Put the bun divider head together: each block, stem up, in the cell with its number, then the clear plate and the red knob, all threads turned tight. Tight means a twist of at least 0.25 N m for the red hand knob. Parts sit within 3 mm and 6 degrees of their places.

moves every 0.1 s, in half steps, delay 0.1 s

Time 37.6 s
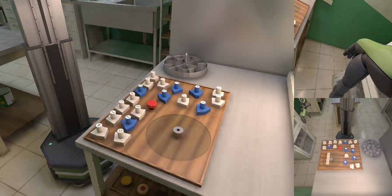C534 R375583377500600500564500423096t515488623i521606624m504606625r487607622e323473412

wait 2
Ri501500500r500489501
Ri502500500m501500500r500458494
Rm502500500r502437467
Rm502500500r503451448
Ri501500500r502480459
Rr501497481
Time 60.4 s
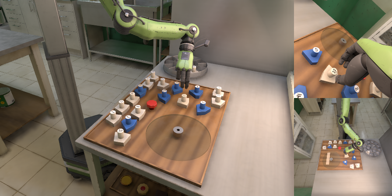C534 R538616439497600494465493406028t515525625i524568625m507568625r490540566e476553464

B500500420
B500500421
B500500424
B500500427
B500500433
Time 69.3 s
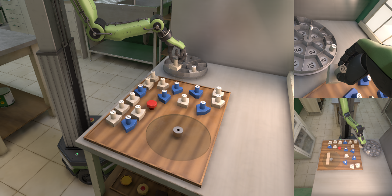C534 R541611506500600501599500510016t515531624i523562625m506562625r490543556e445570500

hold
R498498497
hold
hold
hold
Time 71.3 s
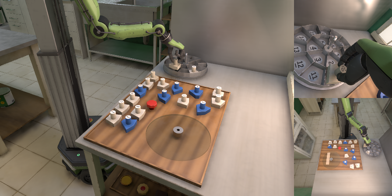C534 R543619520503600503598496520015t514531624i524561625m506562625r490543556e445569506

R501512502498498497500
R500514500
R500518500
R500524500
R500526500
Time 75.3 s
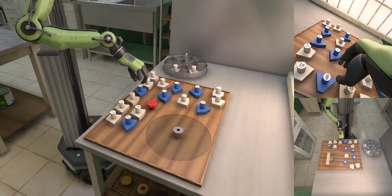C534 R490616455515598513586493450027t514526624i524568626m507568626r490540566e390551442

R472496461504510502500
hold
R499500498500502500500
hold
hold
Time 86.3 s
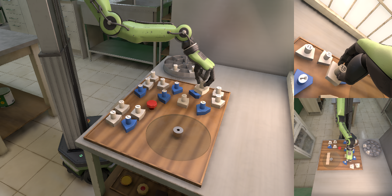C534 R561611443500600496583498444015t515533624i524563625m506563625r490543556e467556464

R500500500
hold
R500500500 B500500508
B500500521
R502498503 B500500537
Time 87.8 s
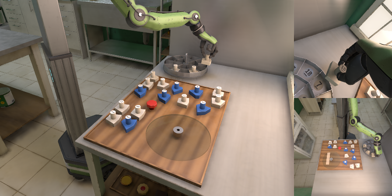C534 R586611523501600497599498487016t515533624i524563625m506562625r490543556e492556502

R499500498 B500500513
R499500496
hold
hold
hold
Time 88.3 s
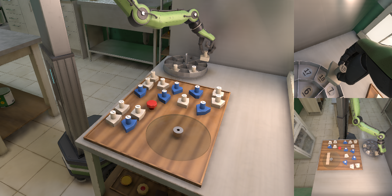C534 R586611529502600497600498491016t515533624i524563625m506562625r490543556e493556503

hold
R497514514503496498500
R496530524505494497500
R496538519504496499500
R501534509503498501500
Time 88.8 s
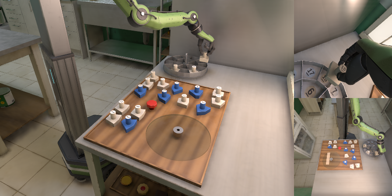C534 R586616532503600499600497493016t515533624i524563625m506562625r490543556e493557506

R499522503
hold
hold
hold
R500504500500500500500
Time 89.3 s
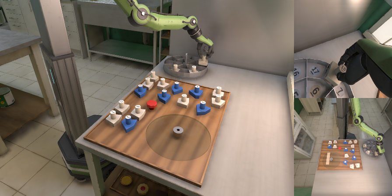C534 R586619533502600500600498494016t515533624i524563625m506562625r490543556e493557507

R500510500
R501514502
R500516500501500502500
R500520500
R502524499
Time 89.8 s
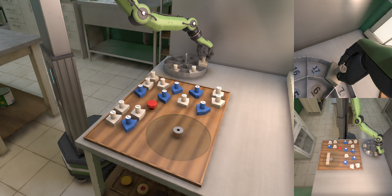C534 R586623533502600501600498494016t515533624i524563625m506562625r490543556e494556508

R500524500503500501500
R500522500
R500512500
hold
hold
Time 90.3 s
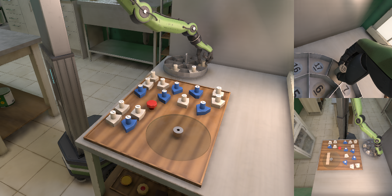C534 R586628533501600502600499494016t515533624i524563625m506562625r490543556e495555510

Rt500511497i499494498m500495498
Rt500504499i500498499m500498499
Rt500499500i500501500m500501500
Rt500498500i500502500m500502500
Rt500497500i500503500m500503500
Rt500497500i500503500m500503500
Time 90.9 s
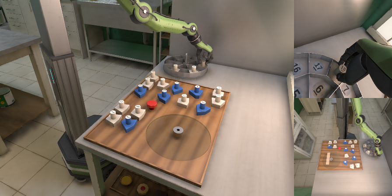C534 R586628533501600502600499494020t515530624i524565625m506564625r490543556e495555510

Rm500503500
Rt500498500r500498505
R500496500t500498500r500499505
R499476498499500498500m500501500r500500506
R495454492497500495500r500499505
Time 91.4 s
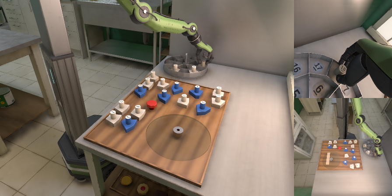C534 R586627533501600502600499494026t515527624i524568625m506568625r490541560e494555509

R482448469497498488500r500499505
R464456445498496479500r500499503
R446472425501496476500t500499501
R439484414504494476500
R435496409506492480500
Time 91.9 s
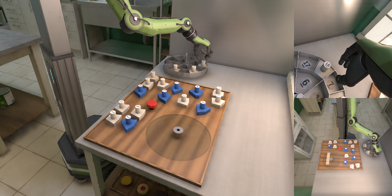C534 R578616520517599501599483496028t515525624i524568625m506568625r490540566e478561484

R436502406508488483500
R437504407508484487500
R439504406508482495500
R439504406510480501500
R440504408512478507500
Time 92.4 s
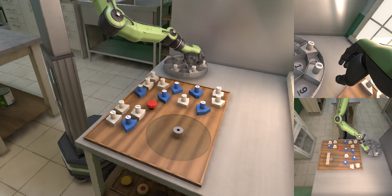C534 R562616495527596511596472508028t515525625i524568625m506568625r490540566e466545452

R440504408510478512500
R440504408509476518500
R438504409509476521500
R437504412509478521500
R436502413507482522500
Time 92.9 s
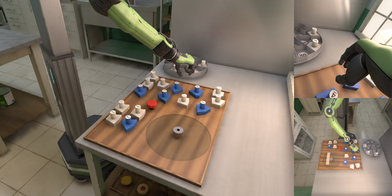C534 R545618471510597524595483526028t515525625i524568625m506568625r490540566e468523437

R434500414506484520500
R431500416507486517500
R426500420505488516500
R422500425506488513500
R420500428507490510500
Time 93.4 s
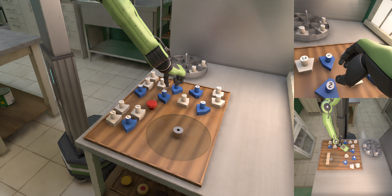C534 R526618449491595530592497539028t515525625i524568625m506568625r490540566e466517434

R416500433505492508500
R412500436504494507500
R411498437504496507500
R413494440502496506500
R423490448501496504500
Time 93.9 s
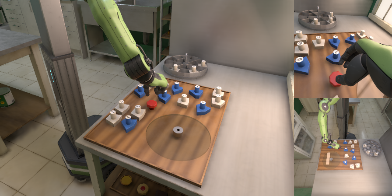C534 R503618431483593534590501544028t515525625i524568625m506568625r490540566e457518432

R438488457501498504500
R463492476
R488496493
hold
R501500502
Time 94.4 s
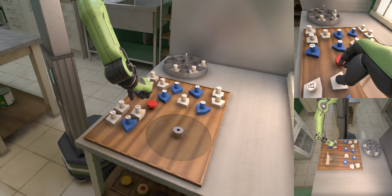C534 R492616423480592534589503545028t515525625i524568625m506568625r490540566e454519432

R501504502497500499500t500497500i500504500m500503500
R500520500492500496500
R500538500485502491500
R501546502482502488500
R501544502483502489500
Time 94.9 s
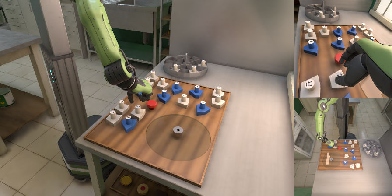C534 R492622423484595527590503544034t514522625i524572625m506571625r490540566e452521432

R498538501487504492500
R500530500491506494500
R500518500495504496500
hold
hold
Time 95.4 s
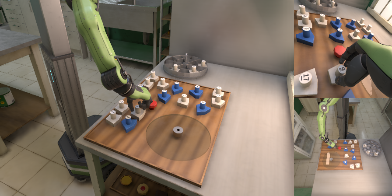C534 R492630423491598519591501541035t514522625i524572625m506571625r490540566e449525434

hold
Rt501507500i500492500m500491500
Ri500489500m500489500
Rt500507500i500495500m500494500
Ri500498500
Rt500506498i499498499m500497498
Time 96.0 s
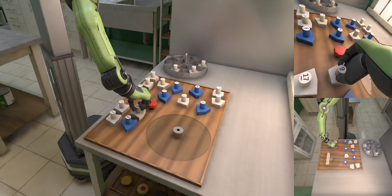C534 R492630423491598519591501541020t515529625i524564625m506563626r490540566e449525434

Rt501512496i499495498m499493497r500500497
Rt502517494i499492497m499490496
Rr500500497
R500486500504500502500t501515495r500500497
R502464496511500510500
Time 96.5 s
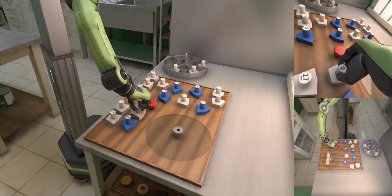C534 R492629423490597520591501541016t515532624i524562625m506562625r490540562e449525434

R510442493519500514500r500500497
R518426495525502517500
R541430504523504516500r500501497
R571448518514508515500
R590468532505512511500
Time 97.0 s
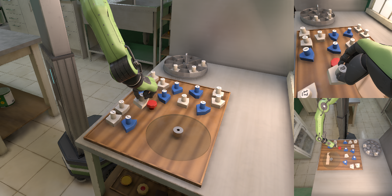C534 R501612424478590537592506539016t515532624i524562625m506561625r490541558e459517432

R597482539500514507500r500501499
R596490545496516505500
R594494548495518503500
R590496553494520502500r500501499
R588498557494524499500
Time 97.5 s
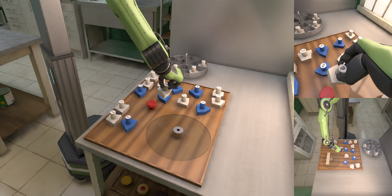C534 R526609436479590538596512524016t515532624i524562625m506561625r490542556e472511434

R584502562493526497500
R577504567493528493500
R569504569493532490500
R557504568492534488500
R546502566492534488500
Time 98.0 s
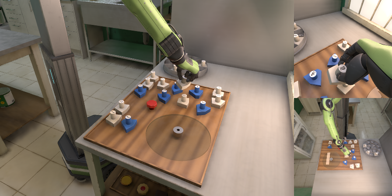C534 R546610454495593536600507496016t515532624i524562625m506561625r490543556e477509436

R535500561493534486500
R525500556494534487500
R515496552494534487500
R510492551494534487500
R506490549493534490500
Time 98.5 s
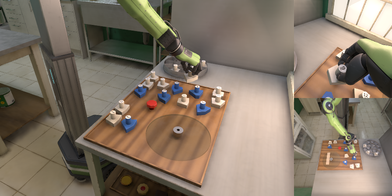C534 R553610469516594529594495465016t515532624i524562625m506561625r490543556e474517437

R499486546495534492500
R496482545494536494500
R494480545493536497500t500514496i498492498
R491478544494536499500
R490474543494536502500
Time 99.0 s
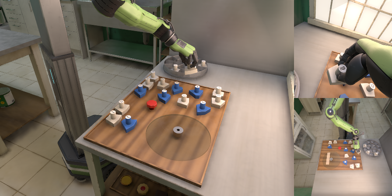C534 R553605481528595516577488438016t515531624i524562625m506561625r490543556e469533443

R490470543496536505500
R491466542497534507500
R492462539497534509500
R496460534498532511500
R499462527499528510500
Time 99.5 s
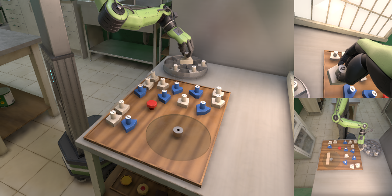C534 R550595491525597505555490417016t515531624i523562625m506561625r490543556e471548457

R501472516500520507500
hold
R499496498
hold
hold
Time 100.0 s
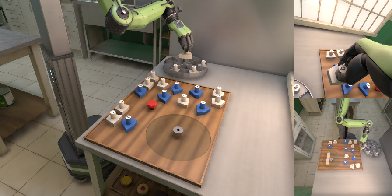C534 R550592493522597503547492412016t515531624i523562625m506561625r490543556e474551462

B500500505
R501500502 B500500520
B500500538
B500500550
R501500504 B500500550
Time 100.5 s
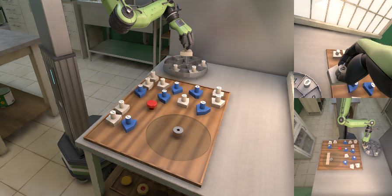C534 R554592507522597505555492417016t515531624i523562625m506561625r490543556e480551469

B500500539
B500500520
R498498497
hold
R499500498
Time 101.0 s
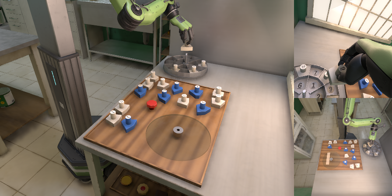C534 R555592518521597507561492422016t515531624i523562625m506561625r490543556e485551475

hold
hold
hold
R500506500e500508500
R500522500e500522500
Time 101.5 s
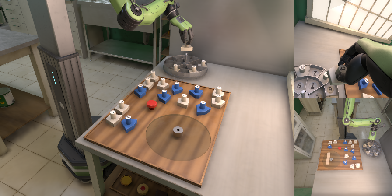C534 R555592518521597507561492421016t515531624i523562625m506561625r490543556e485551475

R498538501e500536500
R498550501e498544501
R499554503e498548501
R501550502e498546501
R498542501e500544500
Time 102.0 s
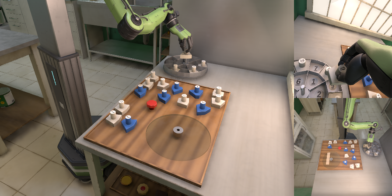C534 R555605518521598507562493421016t515531624i523562625m506561625r490543556e484563475

R498530501e504540499
R498514501e503522501
R501502502
hold
hold
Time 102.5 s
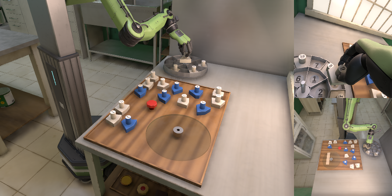C534 R555609518521597507561492421016t515531624i523562625m506561625r490543556e485568475

hold
R496522486501504502500
R492542474499508503500
R493550478502506503500m500493497
R498544489504502502500
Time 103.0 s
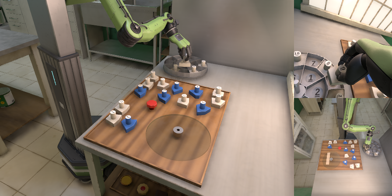C534 R554616515520598507559494419016t515531624i523562625m506561625r490543556e483569474

R501526497
hold
R499500503500500500500
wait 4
R501498502
hold
hold
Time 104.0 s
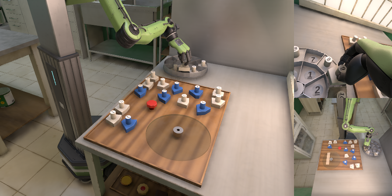C534 R555620514519598508559495419016t515531624i523562625m506561625r490543556e482570475

hold
R500504500
R500510500499502503500
R500514500
R500516500501502502500
R499522498503500501500
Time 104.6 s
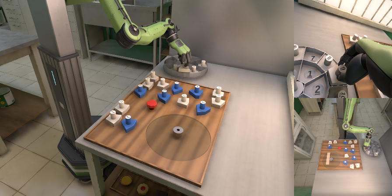C534 R555622514517598508558497418016t515531624i523562625m506561625r490543556e481571476

R499526498504500502500
R501526497
R502522499501500502500
R500512500501500502500
hold
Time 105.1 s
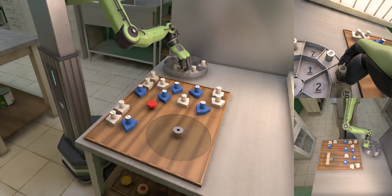C534 R555628514516598510558499418016t515531624i523562625m506561625r490543556e480572477

R498500501
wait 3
Rt500508498i499496499m500496499
Rt500499500i500499500m500499500
Rt500499500i500501500m500502500
Rt500498500i500503500m500503500
Rt500497500i500504500m500504500
Rt500497500
Rm500503500r500499502
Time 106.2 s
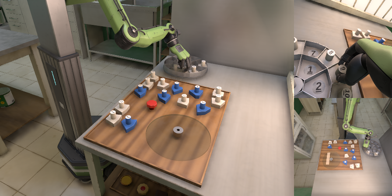C534 R555628514516598511558500418023t514527624i524566625m506565625r490543556e480572477

Ri500501500r500498506
Ri500501500r500497507
Rt501499500i500501500m501501500r500499506
R500486500499500498500i500501500r500500504
R497458499495500496500
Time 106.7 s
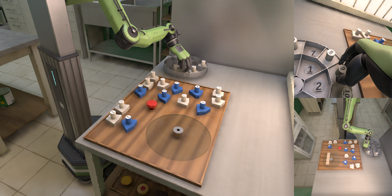C534 R555628514516598511558500418027t515526624i524567625m506568625r490540564e480572477

R481442496492500496500r500500502
R452444489489502498500
R426462479489504502500
R412486472492504505500
R407500468491504508500
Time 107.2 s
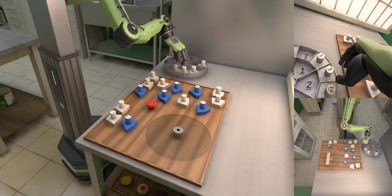C534 R543616511517598503556492418028t515525624i524568625m507568625r490540566e477567468

R406502466492504510500
R409500467494504509500
R407498468494504509500
R414498468494504509500
R426498472494502509500
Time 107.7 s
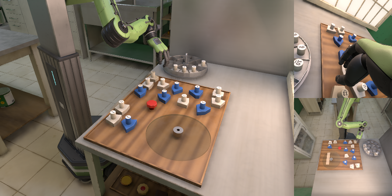C534 R518616501510599496554492416028t515525624i524568625m507568625r490540566e467561457

R449498481497502507500
R477500494
hold
hold
hold
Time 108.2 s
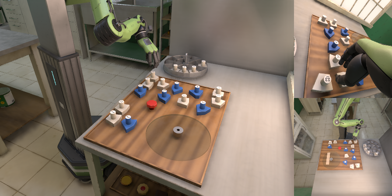C534 R509616498506600495554492416028t515525624i524568625m507568625r490540566e464560454

hold
B500500499
B500500489
B500500472
R499500498 B500500456
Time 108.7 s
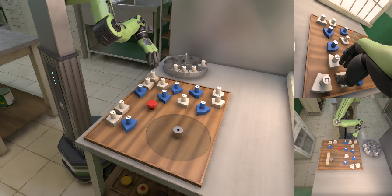C534 R508616494506600494551492414028t515525624i524568625m507568625r490540566e461560452

R498500497 B500500453
B500500462
B500500480
hold
R502500503
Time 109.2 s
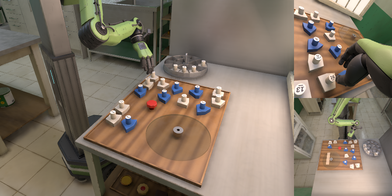C534 R503616482505600494541492409028t515525624i524568625m507568625r490540566e452560446

hold
hold
hold
hold
R501522502504500502500t500497500i500503500m500503500
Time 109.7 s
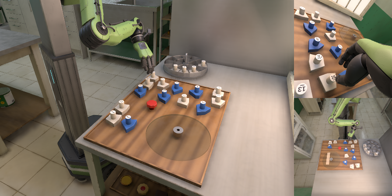C534 R503616483505600494541492409028t515525624i524568625m507568625r490540566e452560446

R499544503506500506500
R498550501506500506500
R498546501506500506500
R498538501505500504500
R500528500504500502500
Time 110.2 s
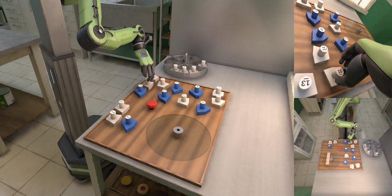C534 R503627483500600499541499409034t515523624i524571625m507571625r490540566e448564449

R500516500
hold
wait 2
Rt500505500i500492500m500492500
Ri500490500m500490500
Rt500505500i500495500m500495500
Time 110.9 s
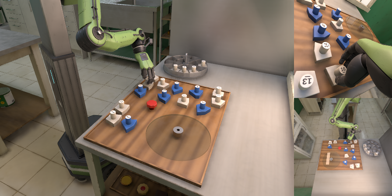C534 R503629483500600500541500409027t515525624i524567625m507567625r490540566e447564450

Rt500504500i500496500m500496500
Rt500504500i500498500
Rt500504500
Rt500505498i499498499m499497498r500500499
Rt501511496i499495498m499494497r500500497
